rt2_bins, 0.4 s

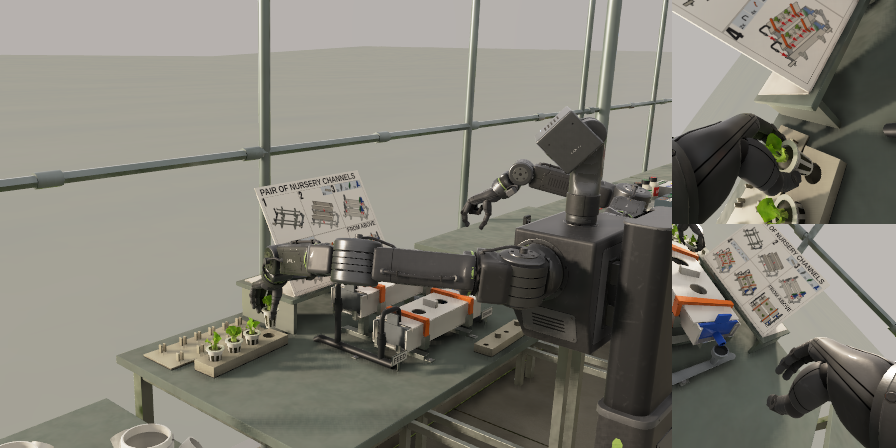R 523 -377 1056, 13 5 -99, 93 34 14, 27, tips 12 19 104, 20 59 106, 6 60 106, -8 34 56, -18 33 50. L 705 262 907, 8 4 -100, -90 44 -6, 29, tips 12 -19 104, 18 -61 105, 3 -61 105, -10 -56 102, -23 -58 92. Base. Camera -517 1382 1545, 65 -72 -24, -74 -67 2

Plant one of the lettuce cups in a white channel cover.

0 128 128 128 128 128 128 168 128 128 128 128 128 128 128 128 128 128 128 128 128 128 128 104 66 190 127 125 135 208 128 128 128 128 128 128 128 128 128 128 128 128 128 128 128 128 128 128
